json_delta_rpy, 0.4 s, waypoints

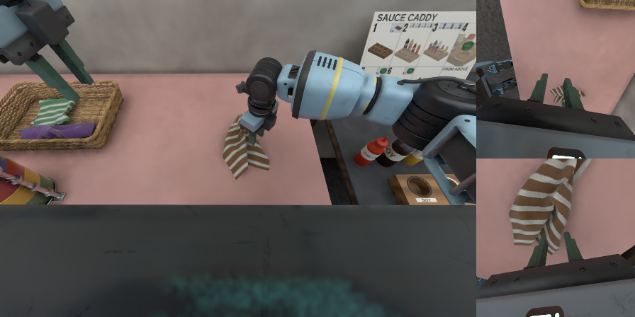R 507 -57 874, 0 0 -100, 76 -65 0, 33. L 417 275 1141, 0 0 -100, 99 -16 0, 31. Base. Head 0 60. Camera 150 0 1354, 50 0 -87, 0 -100 0

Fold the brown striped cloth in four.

{"right": {"position": {"x": -56.0, "y": -26.0, "z": -35.1}, "rotation": {"roll": 0.0, "pitch": -0.1, "yaw": 22.3}}, "left": {"position": {"x": 0.1, "y": 0.0, "z": 0.2}}, "base": {"forward": -0.1, "left": 0.0, "turn_left": 0.0}}
